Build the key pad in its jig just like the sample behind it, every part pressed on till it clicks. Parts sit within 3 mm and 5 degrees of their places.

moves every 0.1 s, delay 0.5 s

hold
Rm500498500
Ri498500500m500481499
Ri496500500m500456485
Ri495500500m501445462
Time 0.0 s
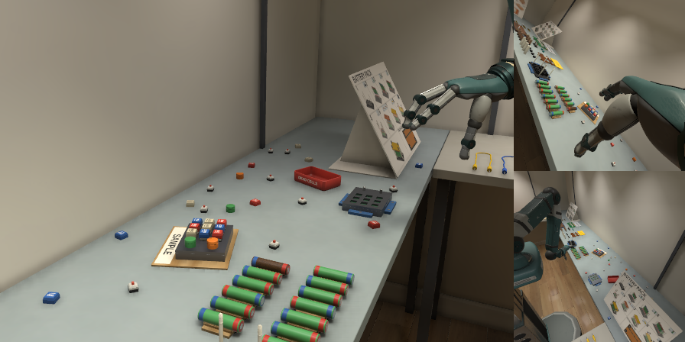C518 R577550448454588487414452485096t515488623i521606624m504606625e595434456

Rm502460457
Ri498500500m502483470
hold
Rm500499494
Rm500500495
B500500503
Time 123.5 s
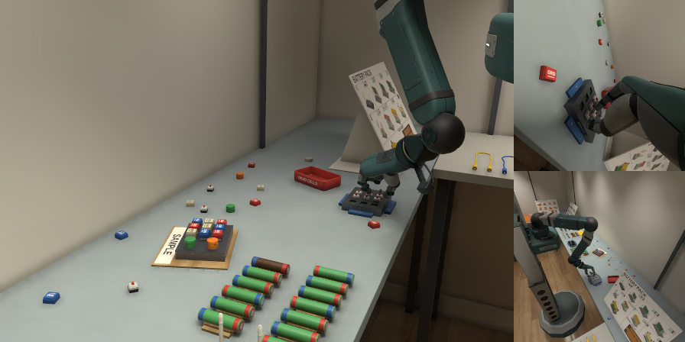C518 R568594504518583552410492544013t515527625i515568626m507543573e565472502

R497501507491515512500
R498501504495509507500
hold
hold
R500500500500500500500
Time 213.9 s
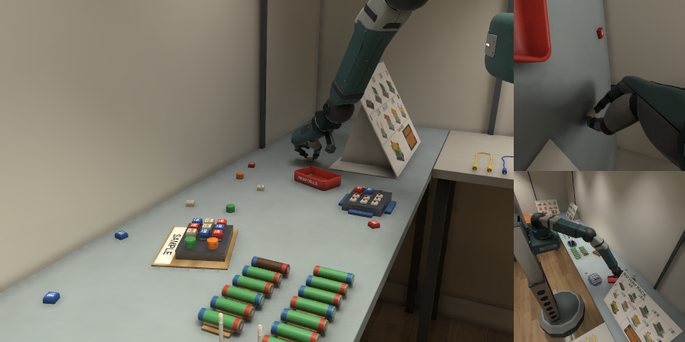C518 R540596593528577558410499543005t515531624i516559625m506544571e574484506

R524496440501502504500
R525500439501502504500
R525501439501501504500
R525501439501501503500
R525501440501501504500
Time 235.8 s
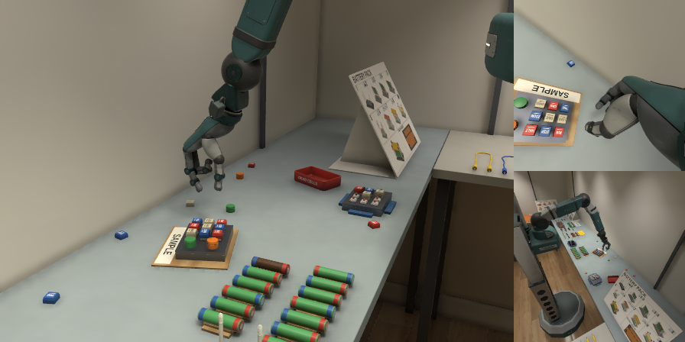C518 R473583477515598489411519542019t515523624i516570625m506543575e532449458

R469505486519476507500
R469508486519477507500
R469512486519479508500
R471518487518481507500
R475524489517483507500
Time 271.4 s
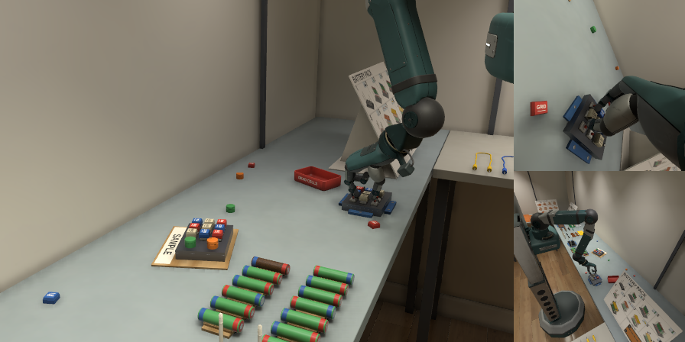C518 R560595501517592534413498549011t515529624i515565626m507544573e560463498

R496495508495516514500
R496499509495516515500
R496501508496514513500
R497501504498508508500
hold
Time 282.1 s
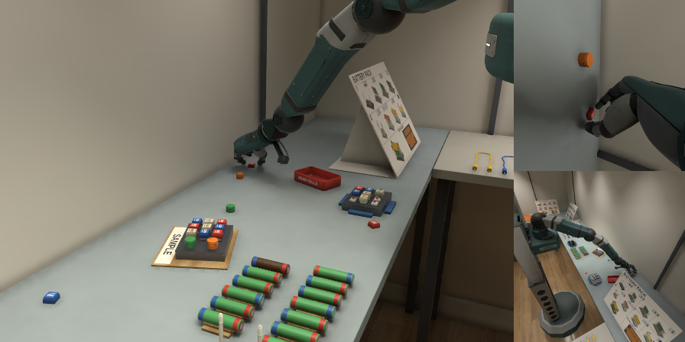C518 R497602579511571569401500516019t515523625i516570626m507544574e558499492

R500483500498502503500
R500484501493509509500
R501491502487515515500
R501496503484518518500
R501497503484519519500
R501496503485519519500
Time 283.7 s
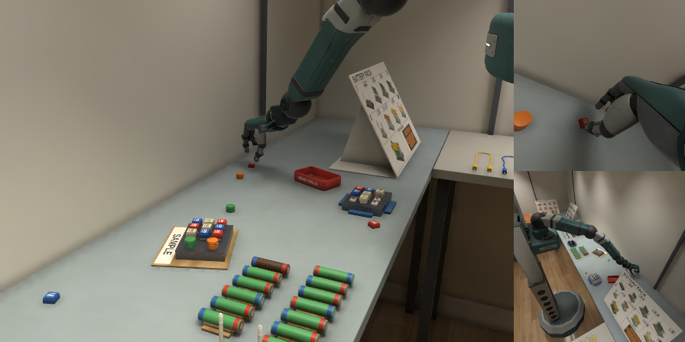C518 R497595580480596522450471582019t515523625i516570626m507544574e560490497

R504504501486519519500
R503507500488517517500
R502510500490514514500
R501512500494508509500
R501513500
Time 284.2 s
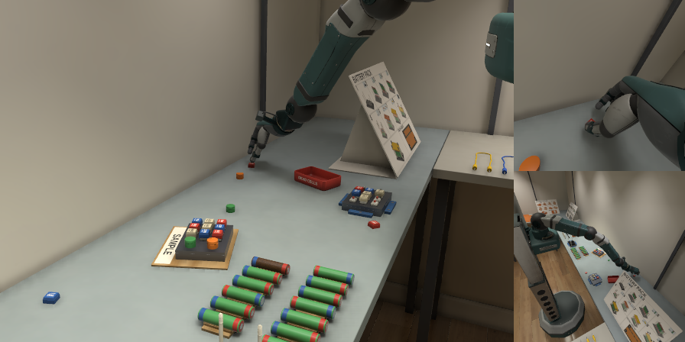C518 R498597580448585509496487599019t515523625i516570626m507544574e562492497

R500508500
hold
hold
hold
R500500501t500504499i500496499m499500499
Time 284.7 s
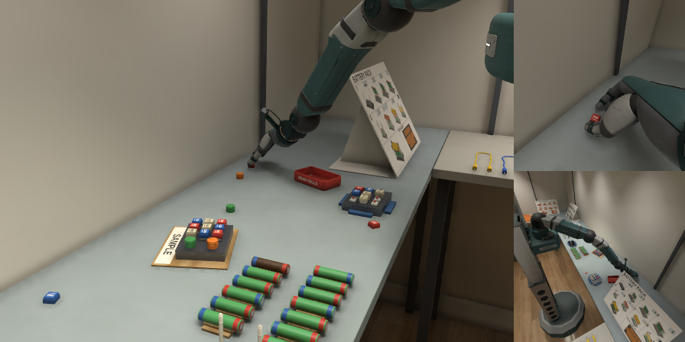C518 R498602580435576509514501599019t515523625i516570626m507544574e563499496

Rm500500498
Rt500511500i500489500m499500500
R501500500t500501500i500499500
Rt500502500i500499500m500500499
Rt500503500i500496500m500500501
Rt500504500i500497500
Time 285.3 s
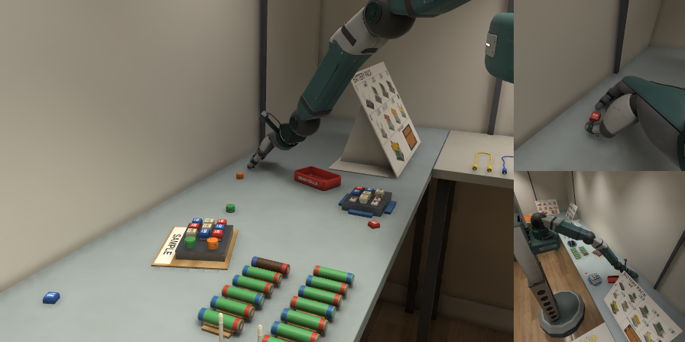C518 R498602580435576509514500599015t515526624i516567625m506544573e564501496

Rt500504500i500495500m500500501
Rt500501499i500498499
Rt500501499i500497499m500500498
R500501500t500503499m500500497
hold
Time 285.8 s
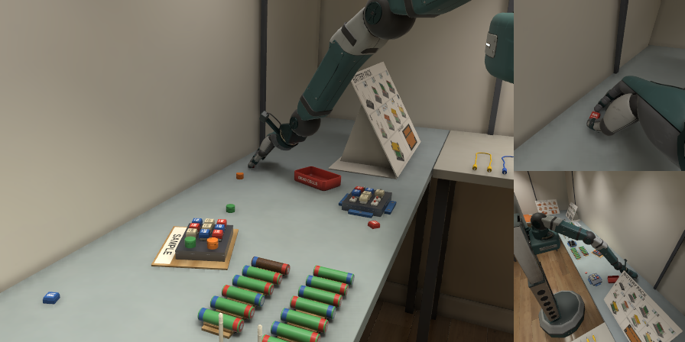C518 R498602580435576509514500599005t516532624i516561626m506543574e564501496

R501492499500500500500m500500498
R504482497
R515482487500501500500
R526490476
R527501475500501500500
R521511481500501500500
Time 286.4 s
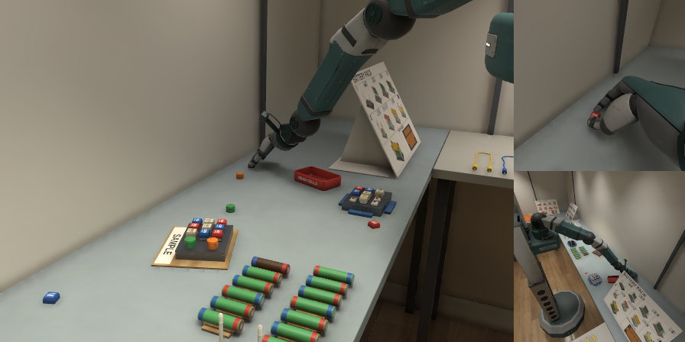C518 R498600580435576509514500599005t515532624i516560625m506544571e563499496

R511516490
R503515496
R500509499
hold
hold
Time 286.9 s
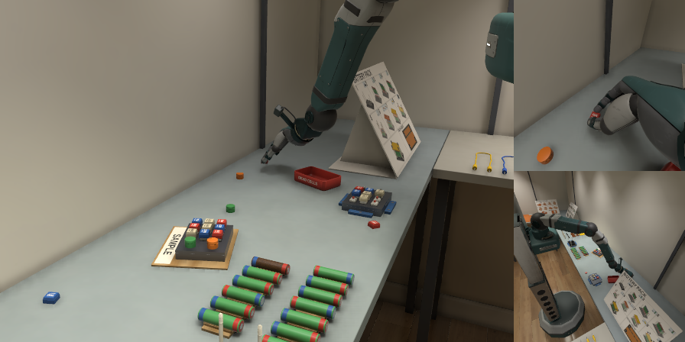C518 R509598571436576511516500599005t515532624i516560625m506544571e563484500

R500500500
R500500500500500499500i501497500m500500499
R499500500499496494500t500504499i501496499
R498499501499492488500m500500498
R498499501499490485500i500496499
R498499501499489485500
R497499501500488486500
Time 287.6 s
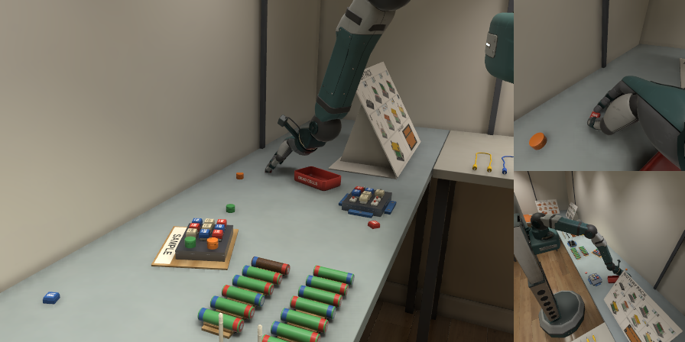C518 R510602570436576510516500599005t515532624i516560625m506544571e564487500

R497500501500488487500
R498500501501487487500
R498500501502487487500
R498500500502486488500
R497500500502486489500
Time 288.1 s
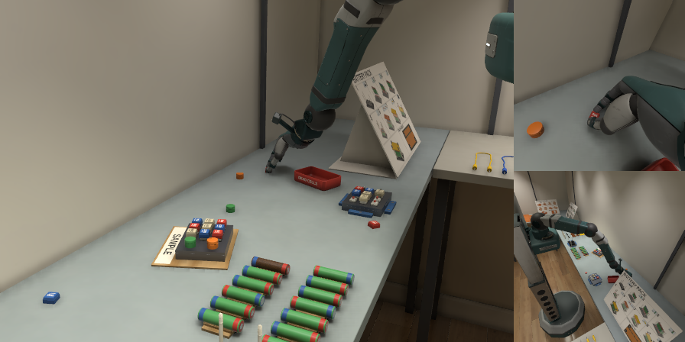C518 R510602570456590499497500600004t516532624i516560625m506544569e563484500

R497500500503486489500
R498500499504486490500
R498501499504486490500
R498501499505485490500
R498501499505485491500
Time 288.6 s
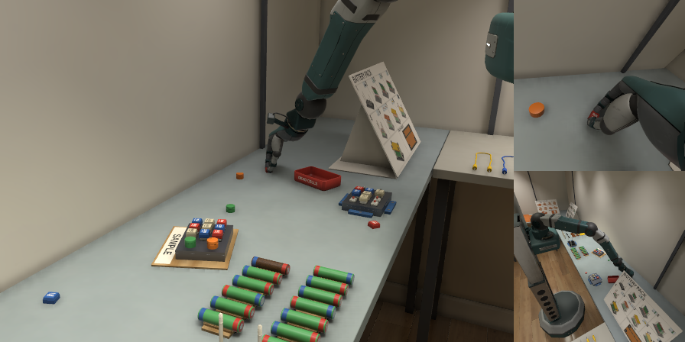C518 R509602570478597494473500596004t516532624i516560625m506544569e562484499

R498501499506486491500
R498501499506485492500
R498501499507485492500
R499501498507485492500
R499501498507486492500
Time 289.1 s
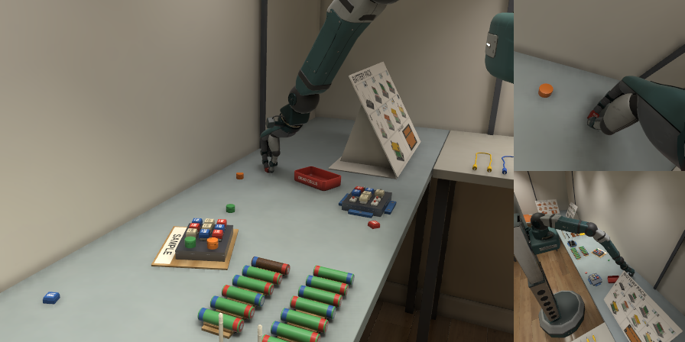C518 R509602570498600499447500585004t516532624i516560625m506544569e561484499

R499501498508486493500
R499501498508487494500t500503499i501497499
R499501499505492496500t500501500i500499500
Rt500499500i500501500
Rt500497500i499503500
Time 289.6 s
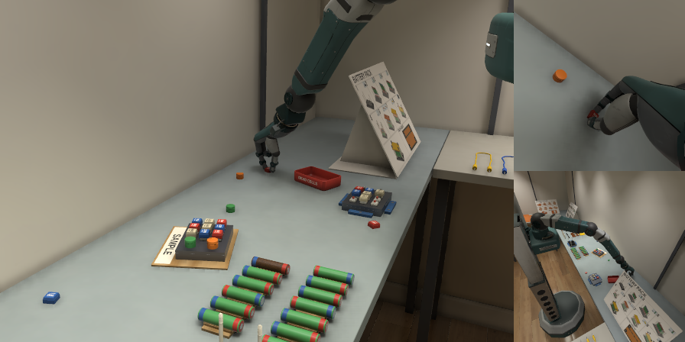C518 R509602570511599511428500569004t516532624i516560626m506544569e560484498

R500501500500500500500t500495500i499505500
hold
Rt500499500
R500500500i500504500
Ri500504500
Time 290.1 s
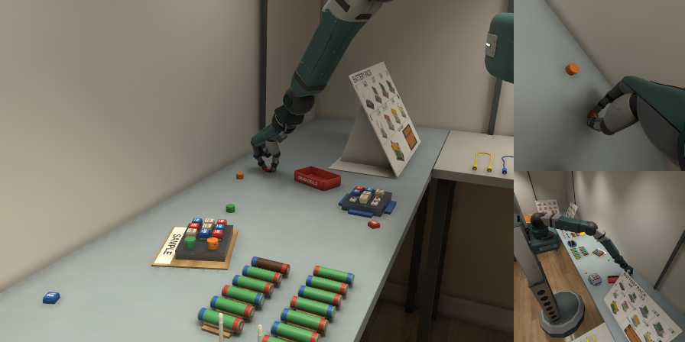C518 R509602570516596522418500558006t515531624i516561626m506544569e559484497

hold
hold
hold
R500499500
hold
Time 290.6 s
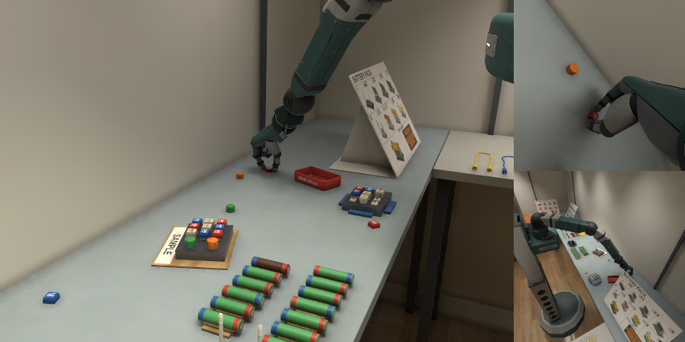C518 R509602569516596522418500557012t515528624i515565625m506544569e559484497

Rm500500501
R500500500t500499500m500500502
Rm500499503
Rm500499503
R501500500i500499500m500500502
R502500501501500500500t500504500i500495500m500501503
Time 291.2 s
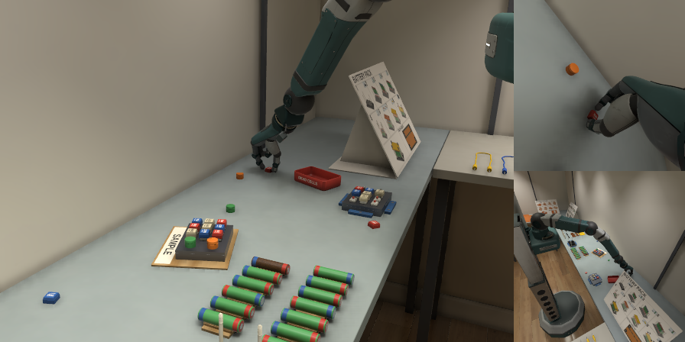C518 R509602569516596522418500558013t515528624i515567625m506544570e559483497

hold
Rt500504500i500495500
Rt500503500i501495500
Rt500503500
Rt500501500i500499500
Ri500497499m500500499
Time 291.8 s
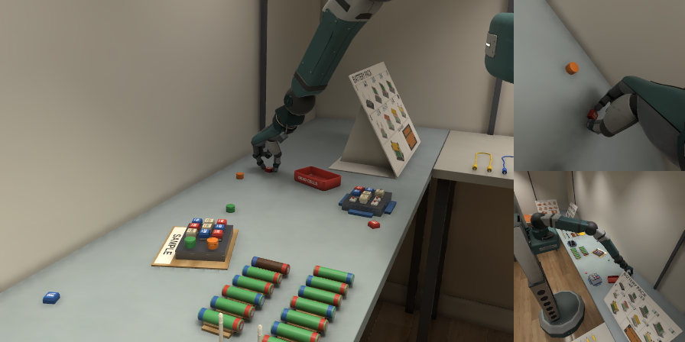C518 R509602570516596523418500557009t515530624i515564625m506544574e559483497

Rt500501499m500500497
Rt500503499i500496499
R500501500m500500497
hold
R501492499
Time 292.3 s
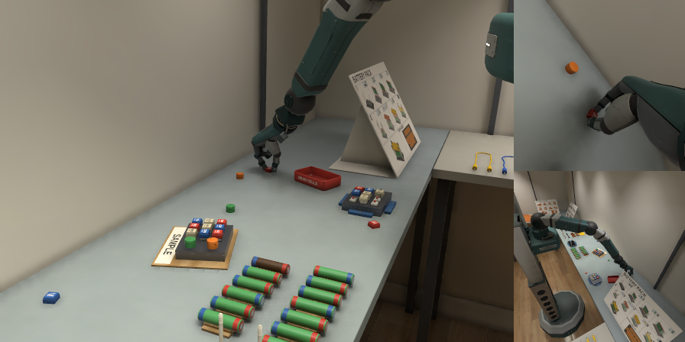C518 R509602570516596523418500557006t515531624i516560626m506544574e559483498

R502480498
R507468490499499499500
R515465478499499498500
R525472463498498497500
R533481452497498496500
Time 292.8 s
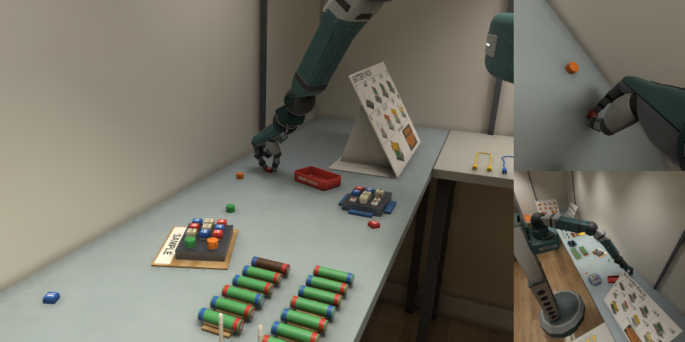C518 R509600569516596523418500557005t515532624i516560625m506544571e559482498

R537490448497497496500
R538497446497497495500
R538500446496497495500
R538500446496497495500
R538501447497497495500
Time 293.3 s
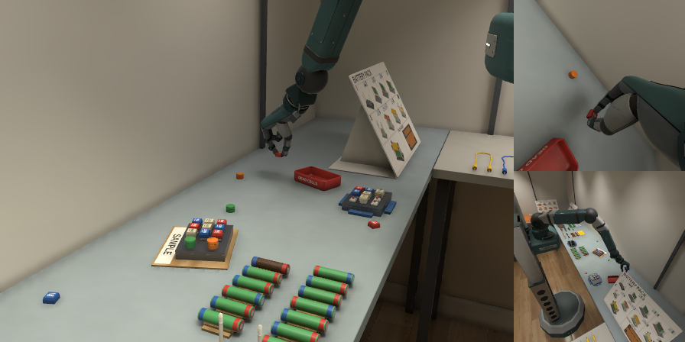C518 R519586555518596521417504555005t515532624i516560625m506544571e560456496

R536501449497497496500
R533503453497498496500
R528505460498498497500
R522510469498498498500
R516515477
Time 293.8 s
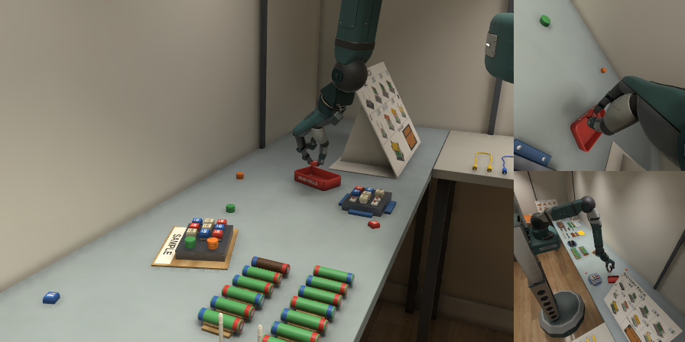C518 R539585526525595518414513550005t515532624i516560625m506544571e561444493

R509516487499500499500
R504514495
R501509499
R500503500
hold
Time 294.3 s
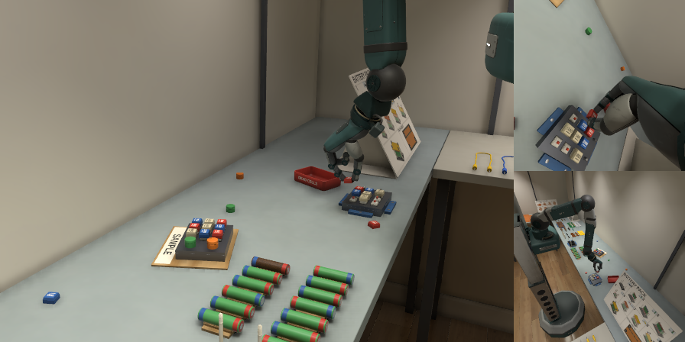C518 R553589506528595516413518546005t515532624i516560625m506544571e560446493

hold
R499500499503495499500
R499500499505491498500
R499501499504493499500
R500502500
R500502500
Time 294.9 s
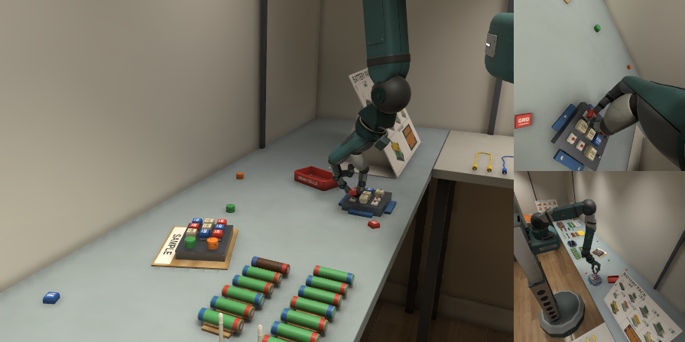C518 R554593504529595515413519546005t515532624i516560625m506544571e560450494

R500502500
hold
Rt501502500i500499500
R500500500500500500500t500501500
Rt500499500i500501500
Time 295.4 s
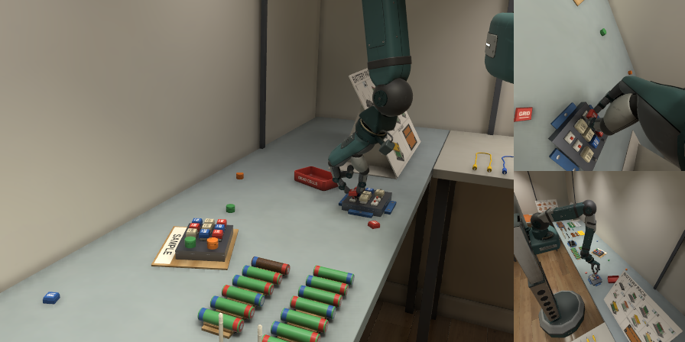C518 R554594504529593523410518540005t515532624i516560625m506544571e559451494

Rt500497500i500503500
Rt500496500i500504500
Ri500504500
Rt500499500i500503500m500500502
hold
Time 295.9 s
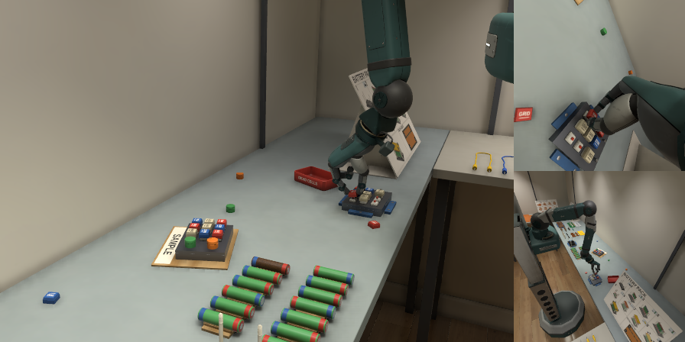C518 R554594504529593523410518540006t515531624i515560626m506544571e559452494

Rm500500502
R500499500m500500502
hold
R500499500
R500498500500501501500i499501500
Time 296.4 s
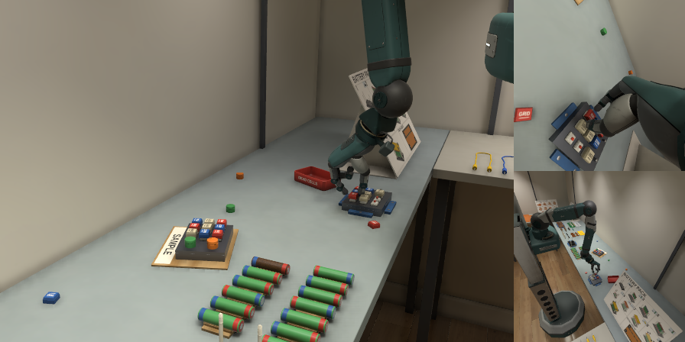C518 R554594504529593523410518540012t515528624i516565626m506544572e559452494

R500494501501505505500
R499492502502510509500
R499494504503515515500
R499498505504518519500
R499500506504518520500
R499501505503515518500
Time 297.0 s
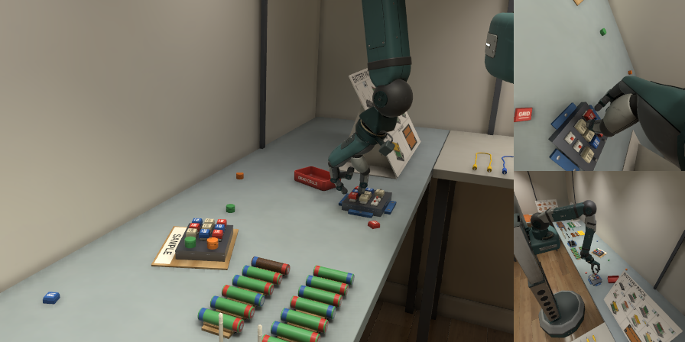C518 R554593504528593523410517541012t515528624i515566626m506544574e559451494

R499501503502509511500
hold
R500501500
hold
hold
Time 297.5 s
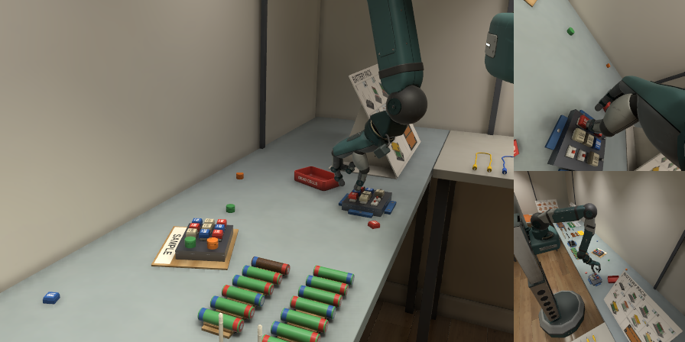C518 R552591507503597524428486567012t515528624i515566626m506544574e560458497

hold
R500502500
R500505500
R500506500
R500507501t500499500
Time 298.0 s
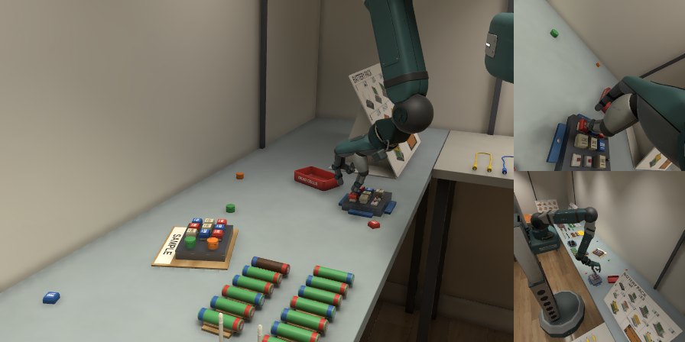C518 R552592507500597524430483569012t515528624i515566626m506544574e560460498

R499509501
R499511501t500497501
R499512502
R498514502t501495502
R498514503
R498512503t502492503
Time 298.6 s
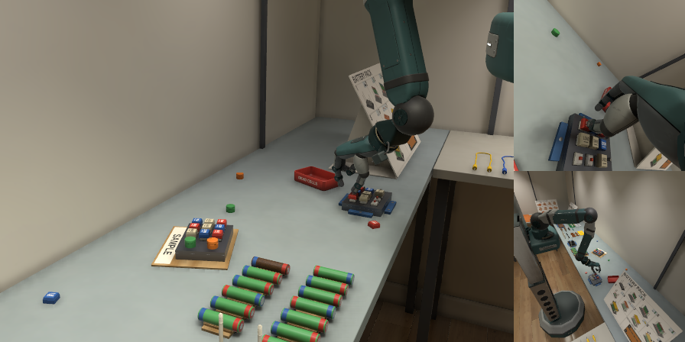C518 R552593507501597524430483569011t515529624i515566626m506544574e560461498

R497504503t503491504
R497496503t503489504
R498496501
R500498499t502493501
Rt501497500
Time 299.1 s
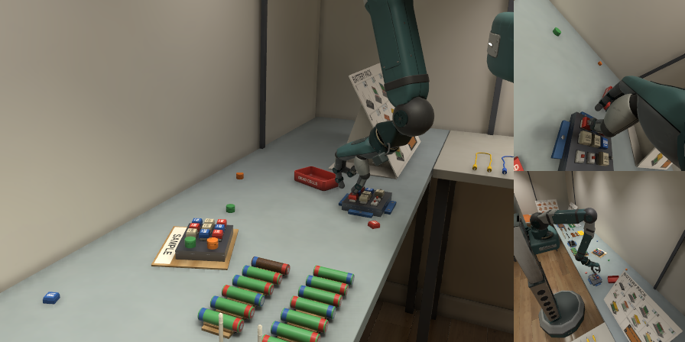C518 R552593507501597524430484569008t514532622i515566626m506544574e560462498

Rt499502499
Rt498505498
Rt498505499
R498494498t499499499i500504500
R495485496500499501500
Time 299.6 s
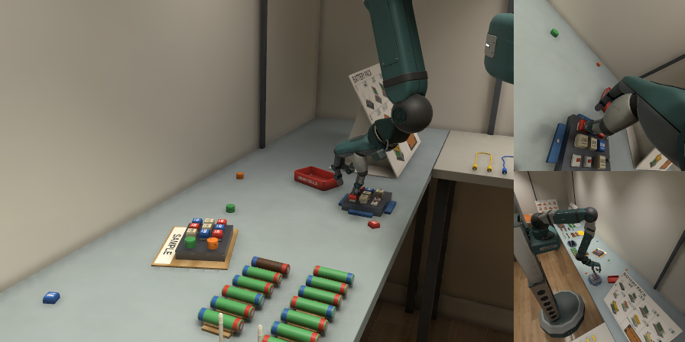C518 R552592507501597524430483569019t517521626i515566626m506544574e560460498

R486480490499497501500
R473481480498493502500
R462486471497490502500
R455493466496488502500
R452498464495488503500
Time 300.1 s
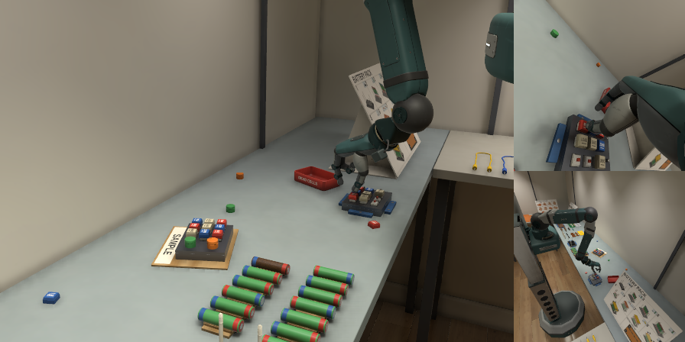C518 R551590507500597524430483569016t515525625i515568626m506544574e560457496

R450500463495489503500
R449500462494490503500
R449499461493491503500
R449499460493492503500
R448500461493493503500
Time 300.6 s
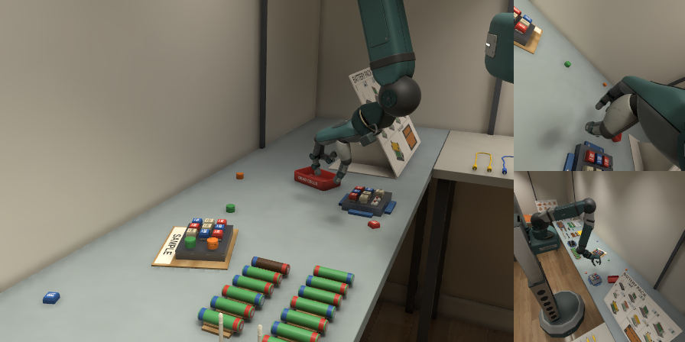C518 R533583494493598519420483557019t515523624i515570626m506544574e546449482

R448500461493494502500
R448500460492494501500
R448500460492495501500
R448500460492497501500
R448500461492497501500
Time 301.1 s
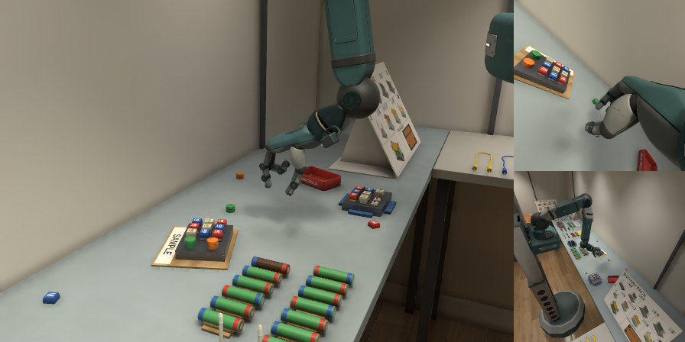C518 R506583474486599506412485545019t515523624i515570626m506544574e534447462

R448499461493498501500
R448499460493498500500
R448500460493499500500
R447500461493499500500
R448500461493500500500
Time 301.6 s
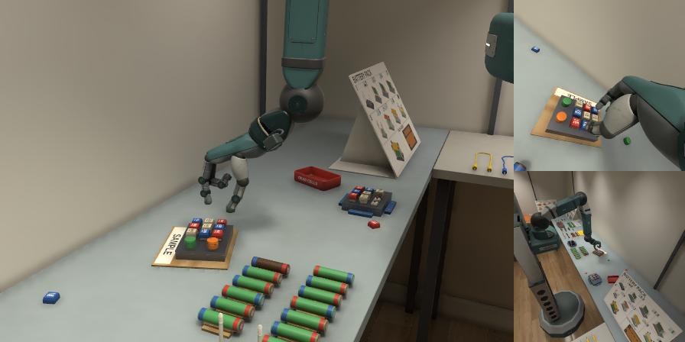C518 R478583453484598490409489539019t515523624i515570626m506544574e528449445

R448503461494500500500
R448507462495499500500
R454514466496499500500
R461522472496500500500
R473528480497501500500
